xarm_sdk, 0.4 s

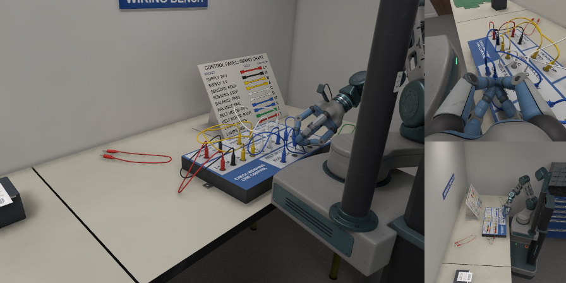R 284 -28 918, 13 81 -57, 62 -52 -59, 2, tips 0 -13 156, 13 0 156, 0 8 154, -8 0 154. Base. Camera -371 663 1317, 79 -46 -41, -50 -86 0
arm.set_servo_cartesian([283.7, -28.3, 917.6, -134.0, -34.8, 19.6])
arm.set_gripper_position(11)
arm.move_thumb(0.0, -12.7, 155.9)
arm.move_index(12.8, 0.0, 156.0)
arm.move_middle(0.0, 8.5, 154.2)
arm.move_ring(-8.3, 0.0, 153.9)
base.move(0.0, 0.0, 0.0)

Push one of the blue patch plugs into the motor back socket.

arm.set_servo_cartesian([283.9, -28.5, 911.6, -134.1, -34.8, 19.6])
arm.set_gripper_position(0)
arm.move_thumb(0.0, 0.3, 148.9)
arm.move_index(-8.2, 0.0, 143.0)
arm.move_middle(0.0, -8.5, 143.2)
arm.move_ring(7.7, 0.0, 143.9)
base.move(-0.1, 0.0, 0.0)
